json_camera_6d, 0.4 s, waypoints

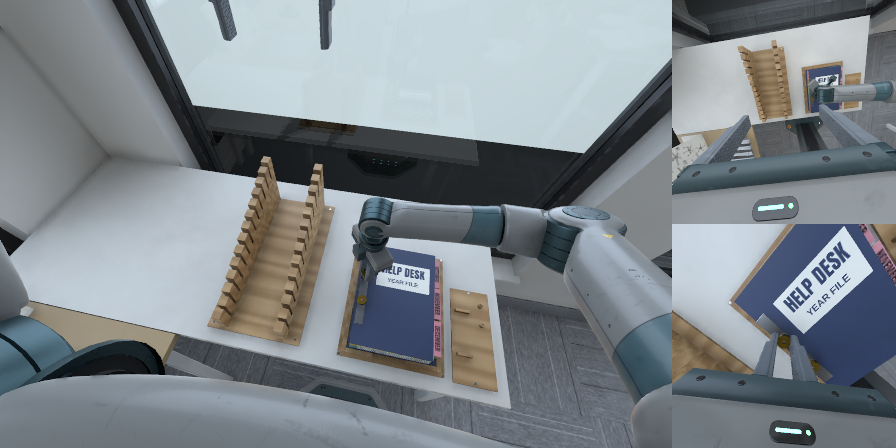R 87 138 806, 0 58 81, 40 74 -53, 22. L -82 -262 385, 0 58 82, 98 16 -12, 128. Base. Head 12 54. Camera 819, 0 -58 -82
{"right": {"position": [0.087, 0.138, 0.806], "rotation": [0.915, -0.329, 0.234, 0.404, 0.744, -0.532], "gripper": 0.022}, "left": {"position": [-0.082, -0.262, 0.385], "rotation": [0.199, -0.799, 0.568, 0.980, 0.162, -0.116], "gripper": 0.128}, "base": [0.000, 0.000, 0.000], "head": [0.202, 0.951]}

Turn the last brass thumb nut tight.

{"right": {"position": [0.086, 0.138, 0.806], "rotation": [0.861, 0.414, -0.294, -0.508, 0.701, -0.501], "gripper": 0.000}, "left": {"position": [-0.082, -0.262, 0.385], "rotation": [0.199, -0.800, 0.566, 0.980, 0.163, -0.115], "gripper": 0.128}, "base": [0.000, 0.000, 0.000], "head": [0.202, 0.951]}
